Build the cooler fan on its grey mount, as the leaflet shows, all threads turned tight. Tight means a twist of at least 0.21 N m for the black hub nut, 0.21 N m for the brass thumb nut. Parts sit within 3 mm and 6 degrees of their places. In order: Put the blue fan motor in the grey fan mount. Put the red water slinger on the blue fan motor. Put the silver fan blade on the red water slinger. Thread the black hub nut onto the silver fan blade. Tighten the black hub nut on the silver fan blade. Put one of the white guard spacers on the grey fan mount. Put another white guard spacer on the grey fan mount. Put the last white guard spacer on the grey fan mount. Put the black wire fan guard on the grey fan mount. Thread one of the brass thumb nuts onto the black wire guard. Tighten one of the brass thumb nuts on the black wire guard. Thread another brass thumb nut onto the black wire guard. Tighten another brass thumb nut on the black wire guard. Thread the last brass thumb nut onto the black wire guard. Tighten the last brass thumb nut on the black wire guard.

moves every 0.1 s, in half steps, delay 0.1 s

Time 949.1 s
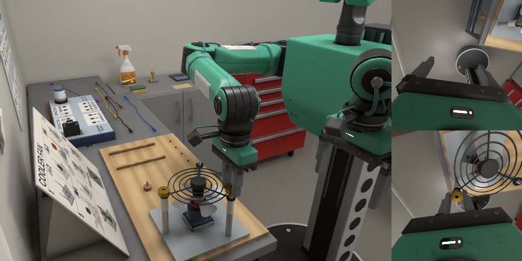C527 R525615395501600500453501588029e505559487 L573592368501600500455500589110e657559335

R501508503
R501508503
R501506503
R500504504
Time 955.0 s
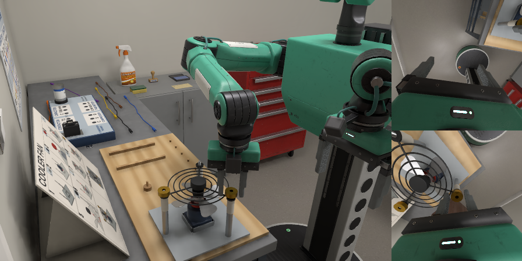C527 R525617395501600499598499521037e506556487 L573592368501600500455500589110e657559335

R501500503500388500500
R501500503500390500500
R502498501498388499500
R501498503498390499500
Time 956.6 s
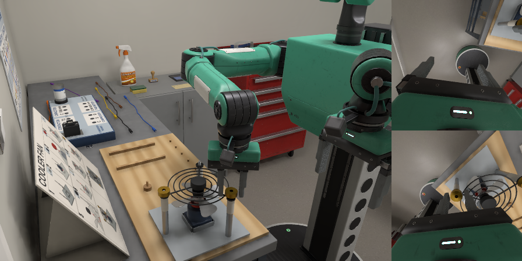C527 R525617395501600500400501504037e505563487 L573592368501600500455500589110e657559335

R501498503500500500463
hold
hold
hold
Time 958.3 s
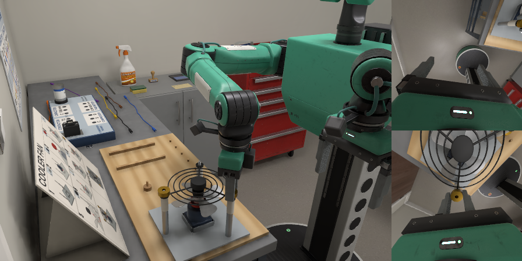C527 R525617394501600499557500582029e505559487 L573592368501600500455500589110e657558335

R500498504503612499500
R500498504503612499500
R500498504503612499500
R500498504503614499500
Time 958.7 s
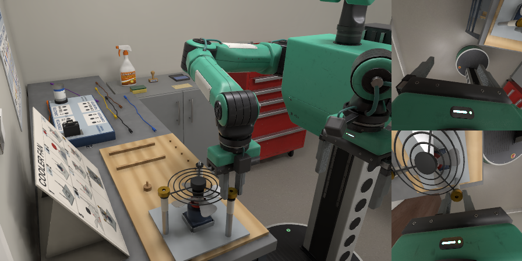C527 R525617394501600499599500515029e506556487 L573592368501600500455500589110e657559335

R500498504501612498500
R500498504500612500500
R500498504500614500500
R502498505501614498500
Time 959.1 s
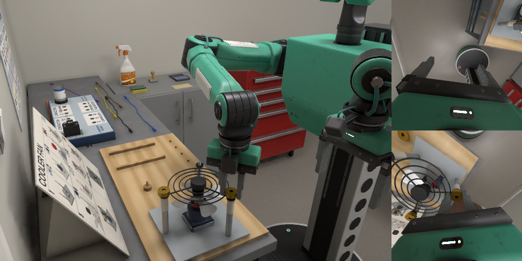C527 R525617395501600499584499446029e507553487 L573592368501600500455500589110e657559335

R502498505501612498500
R502498505501612498500
R502498505502614501500
R503498503502614501500e512480492
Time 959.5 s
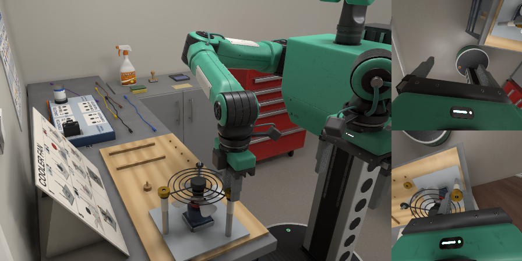C527 R525617395501600499518499402029e507550487 L573592368501600500455500589110e657559335

R503498503501612498500
R503498503501612498500
R503498503503612499500
R503498503503610499500
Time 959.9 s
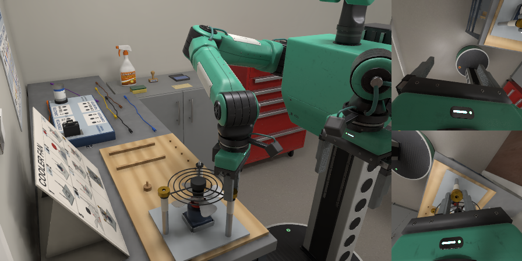C527 R525617395501600499439500420029e509545486 L573592368501600500455500589110e657559335

R503498503503576499500
R503496503501532498500
hold
hold
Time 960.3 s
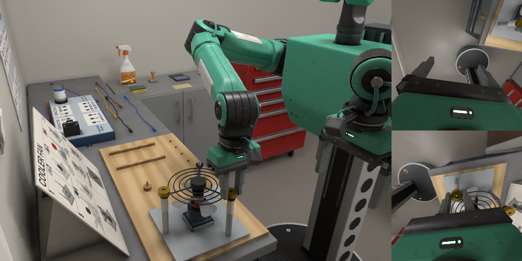C527 R525617395500600500411500454029e510544486 L573592368501600500455500589110e657559335

R503496503501500498510
R503496503501500498508
hold
hold
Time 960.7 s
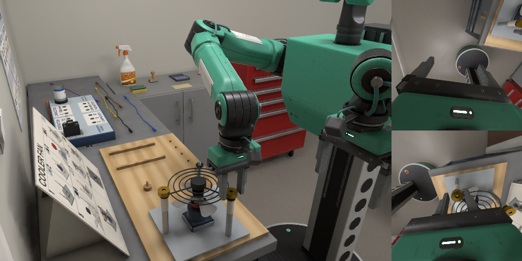C527 R525617395501600500411501454037e510544486 L573592368501600500455500589110e657559335

R498500504500496500500
R498500504500462500500
R501498503498420499500
R501498503498394499500
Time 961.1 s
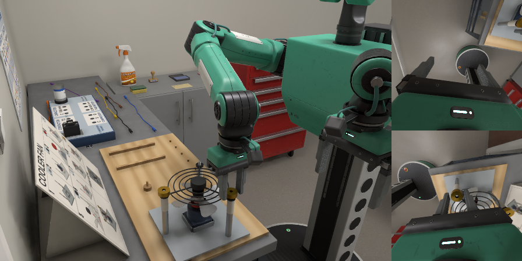C527 R525617395501600500427501431037e509546486 L573592368501600500455500589110e657559335

R501498503497388501500
R501498503497388501500
R500498504499386502500
R500496504499386502500
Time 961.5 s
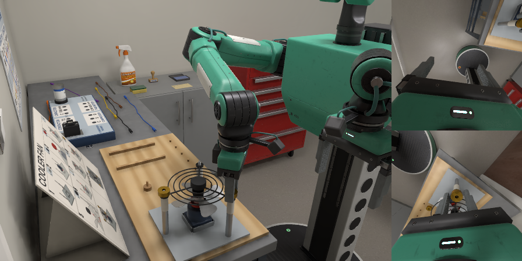C527 R525617395501600500490500400037e508550487 L573592368501600500455500589110e657559335

R501498503500388500500
R501498503500388500500
R501498503498388499500
R501498503498386499500
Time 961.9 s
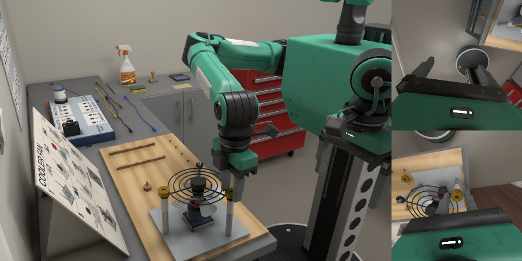C527 R525617395501600500574499432037e507553487 L573592368501600500455500589110e657559335

R500498504498386499500
R501498503498388499500
R501498503497388501500
R501498503499388502500
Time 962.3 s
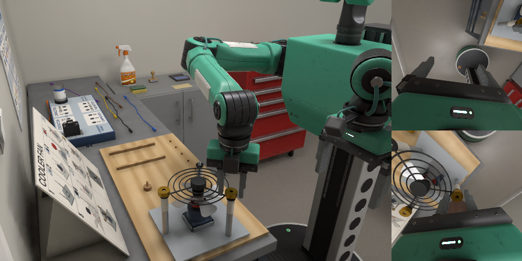C527 R525617395501600500600499508037e506556487 L573592368501600500455500589110e657559335

R501498503500386500500
R501498503498388499500
R501498503498388499500
R500498504500388500500
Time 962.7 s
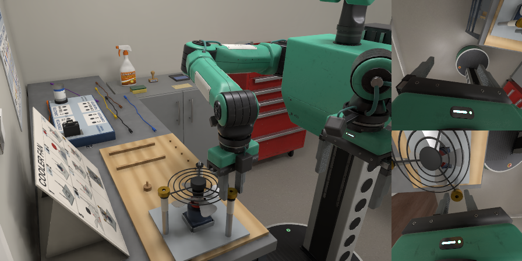C527 R525617395501600500569500572037e505559487 L573592368501600500455500589110e657559335

R501498503500388500500
R501498503498388499500
R501498503497388501500
R500498504497386501500
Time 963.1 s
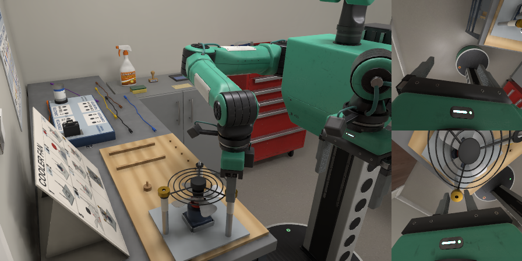C527 R525617395501600500495500600037e505561487 L573592368501600500455500589110e657559335

R503498503500386500500
R501498503500386500500
R501500503500388500500
R501500503500388500500
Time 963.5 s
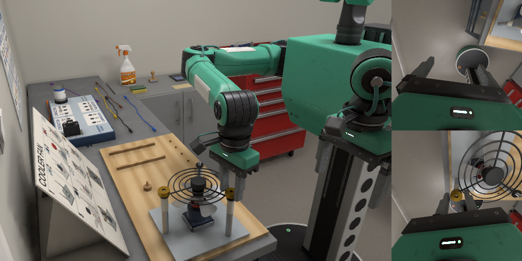C527 R525617395501600500417501556037e505563487 L573592368501600500455500589110e657559335

R501498503498390499500
R501496503497424501500
R500498504499468502500
hold
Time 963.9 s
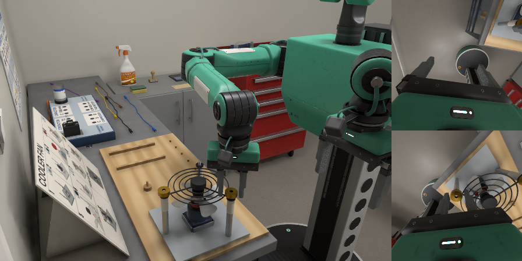C527 R525617395501600499400501505037e505563487 L573592368501600500455500589110e657559335

R501498503500500500463
hold
hold
hold
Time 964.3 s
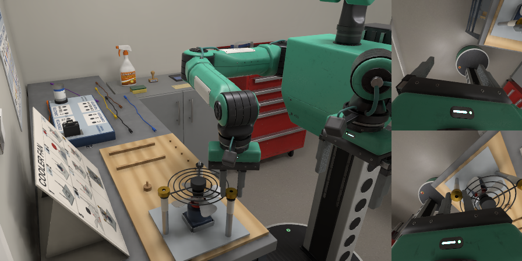C527 R525617395501600500400501504027e505563487 L573592368501600500455500589110e657559335

R501498503500504500500
R501498503500538500500
R501498503500580500500
R501498503500606500500
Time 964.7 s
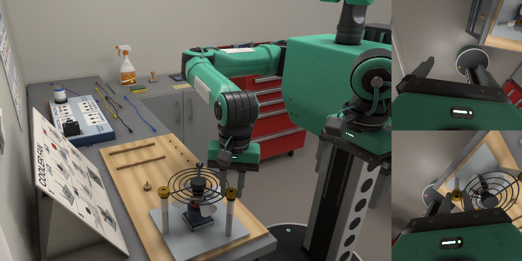C527 R525617395501600500409501541027e505563487 L573592368501600500455500589110e657559335

R499498502500612500500e503488497
R499498502500612500500
R498498504502614501500
R498498504503614499500
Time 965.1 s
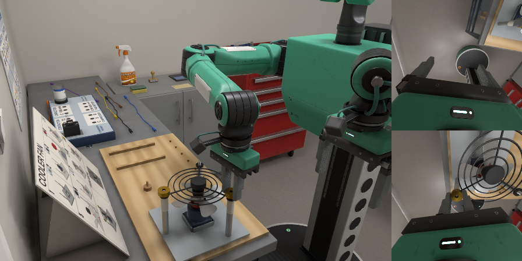C527 R525617395501600499458501591027e505561487 L573592368501600500455500589110e657559335

R498498504501612498500
R498498504502614501500
R498498504502614501500
R500498504502612501500
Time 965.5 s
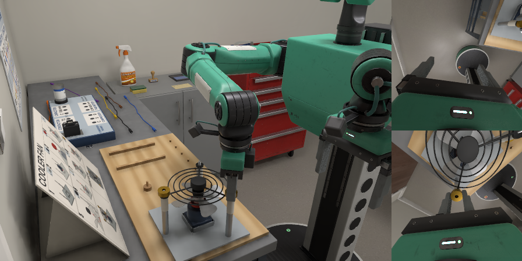C527 R525617394501600499538500592027e505559487 L573592368501600500455500589110e657559335

R500498504502612501500
R500498504503612499500
R500498506501614498500
R500498506501614498500
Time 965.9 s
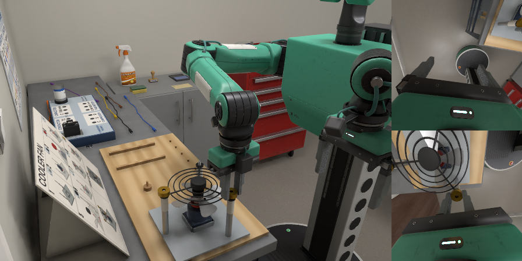C527 R525617394500600499597500525027e506557487 L573592368501600500455500589110e657559335

R500498506503614499500e507486494
R500498504503612499500
R502498505501612498500
R502498505501612498500
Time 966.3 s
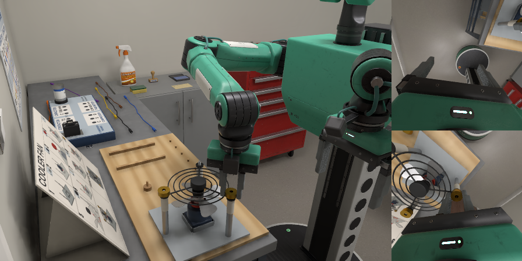C527 R525617394500600499589499455027e506554487 L573592368501600500455500589110e657559335

R502498505501612498500
R502498505501614498500
R502498505501614498500
R502498505501612498500
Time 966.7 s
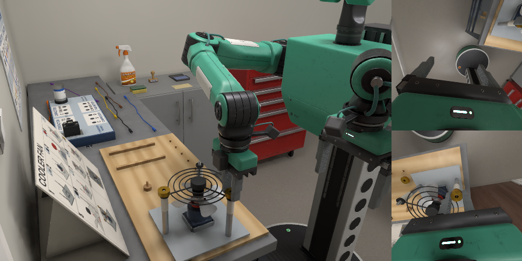C527 R525617395500600499528499404027e507551487 L573592368501600500455500589110e657559335

R503498503501612498500
R503498503501612498500
R503498503501614498500e511480494
R503498503501614498500
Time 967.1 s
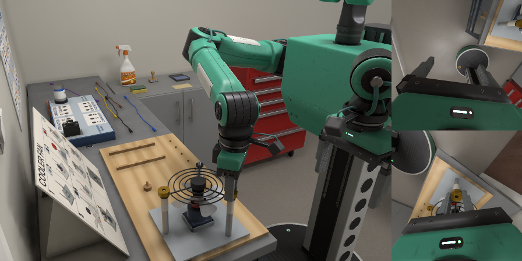C527 R525618395500600500448500414027e509547486 L573592368501600500455500589110e657559335

R503498503501610498500
R503498503501576498500
R503498503501532498500
hold
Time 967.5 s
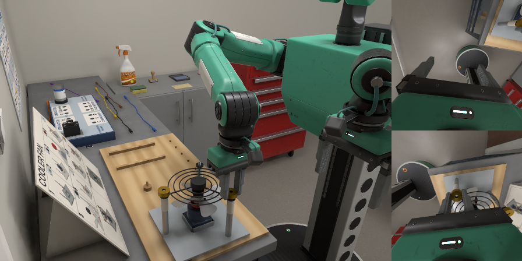C527 R525618395500600500411500453027e510544486 L573592368501600500455500589110e657559335

hold
R503496503501500498510
hold
hold
hold
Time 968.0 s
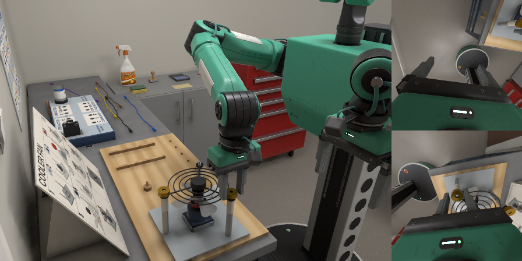C527 R525617395501600500411500454037e510544486 L573592368501600500455500589110e657559335

R499500502498484499500
R499500502498442499500
R501498503500404500500
R501498503500388500500
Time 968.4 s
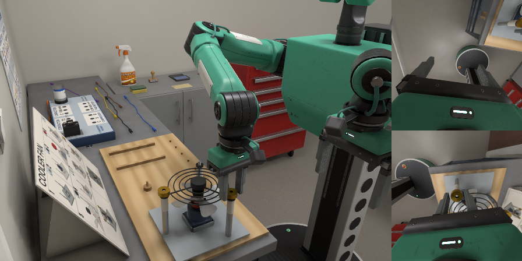C527 R525617395501600500435501424037e509546486 L573592368501600500455500589110e657559335

R500498504500388500500
R500498504497388501500
R500498504497388501500
R501498503498388499500
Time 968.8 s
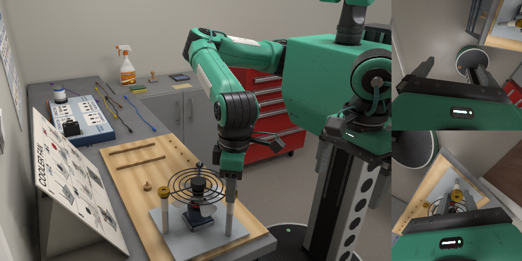C527 R525617395501600500502500400037e507550487 L573592368501600500455500589110e657559335

R501498503500388500500
R501498503499388502500
R501498503498386499500
R501498503498386499500
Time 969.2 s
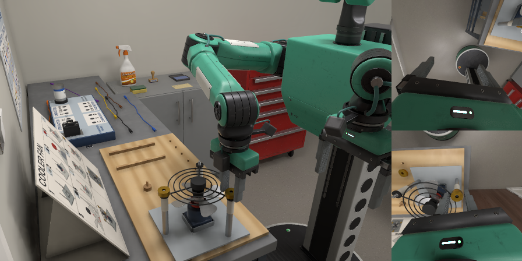C527 R525617395501600500581499441037e507554487 L573592368501600500455500589110e657559335

R500498504498388499500
R501498503499388502500
R501498503499388502500
R503500503500388500500
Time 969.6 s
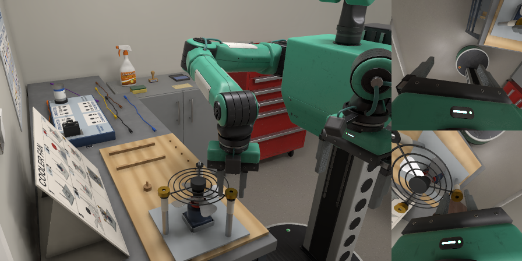C527 R525617395500600500600500508037e506557487 L573592368501600500455500589110e657559335

R501498503498386499500
R499498502498388499500
R500498504500388500500
R501498503500388500500
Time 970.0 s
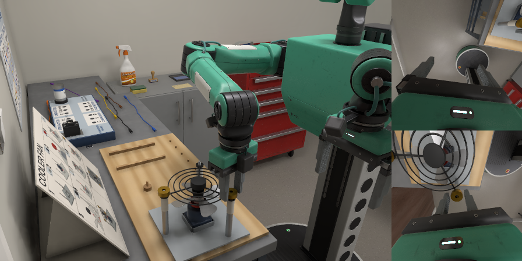C527 R525618395501600500553500585037e505559487 L573592368501600500455500589110e657559335

R501498503498388499500
R501498503498388499500
R501498503500386500500
R501498503500386500500
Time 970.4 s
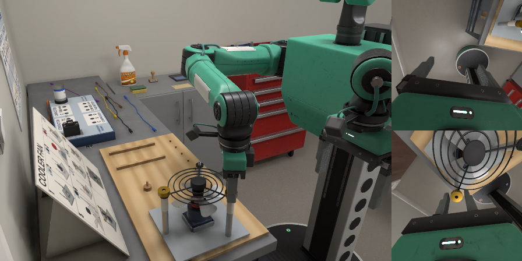C527 R525617395501600500474500597037e505561487 L573592368501600500455500589110e657559335

R503498503500388500500
R500498504497388501500
R501498503497388501500
R501498503500388500500
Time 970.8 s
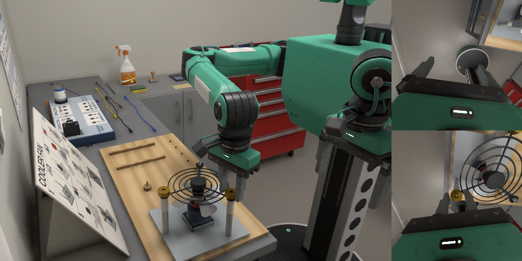C527 R525617395501600499417501555037e505563487 L573592368501600500455500589110e657559335

R501498503500404500500
R501498503500446500500
hold
hold
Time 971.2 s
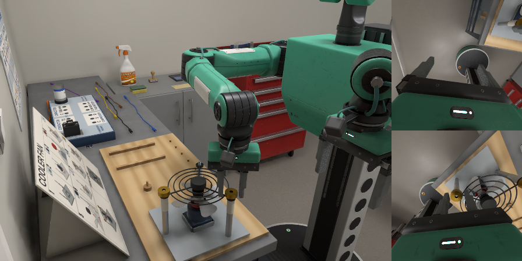C527 R525617395501600500400501504037e505564487 L573592368501600500455500589110e657559335

R501498503500502500463
hold
hold
hold
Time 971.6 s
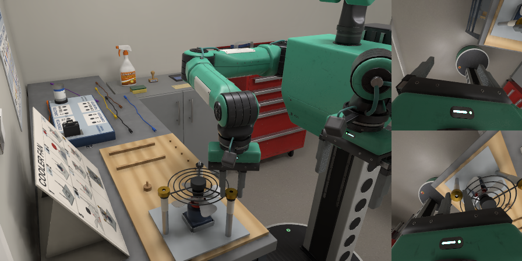C527 R525617395501600500400501504029e505564487 L573592368501600500455500589110e657559335

R501498503500516500500
R501498503500558500500
R501498503500596500500
R501498503500610500500
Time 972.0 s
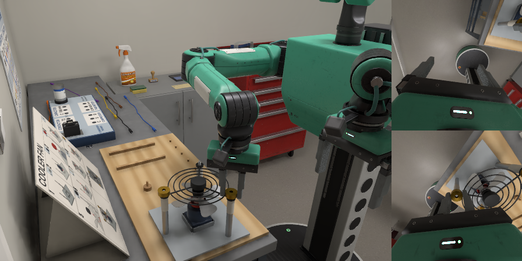C527 R525617395501600500414501550029e505563487 L573592368501600500455500589110e657559335

R500498504500612500500e502488494
R500498504502612501500
R498498504502614501500
R498498504502612501500
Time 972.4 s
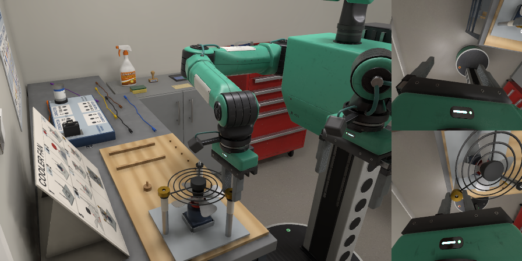C527 R525618395501600500468501595029e505561487 L573592368501600500455500589110e658558335

R498498504502612501500
R500498504502614501500
R500498504502614501500
R500498504502612501500
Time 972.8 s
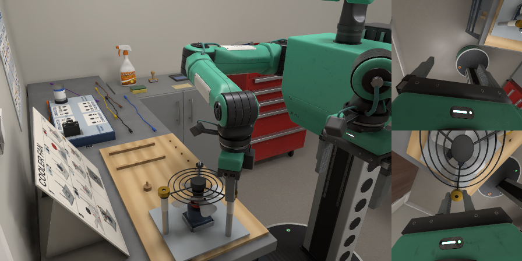C527 R525618394501600499548500588029e505560487 L573592368501600500455500589110e658558335

R500498504502612501500
R500498504503612499500
R500498504503612499500
R500498504503614499500e507488492
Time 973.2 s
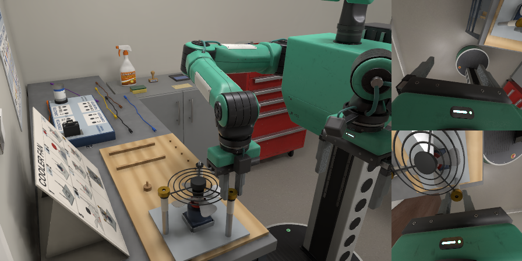C527 R525618394501600499599500515029e506558487 L573592368501600500455500589110e658558335

R500498504503612499500
R500498504503612499500
R502498505501614498500
R502498505500612500500
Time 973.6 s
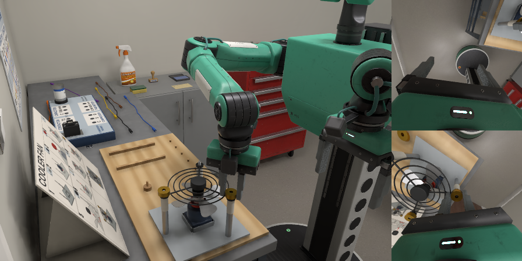C527 R525618394501600499578499438029e506555487 L573592368501600500455500589110e657558335

R502498505500612500500
R502498505501612498500
R502498505503614499500e510484491
R502498505503614499500
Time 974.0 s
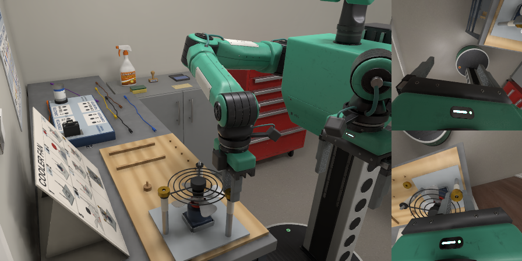C527 R525618395501600500508499400029e507551487 L573592368501600500455500589110e657559335

R503498503502614501500
R503498503502612501500
R503498503502612501500
R503498503503612499500
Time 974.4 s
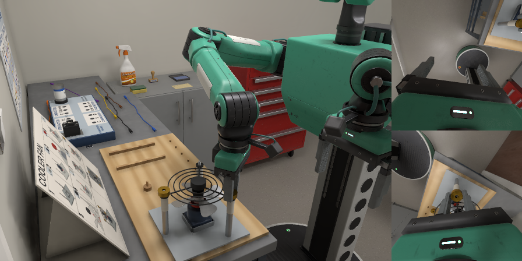C527 R525618395500600499440500420029e508547487 L573592368501600500455500589110e657559335

R503498503501596498500
R503498503501554498500
hold
hold
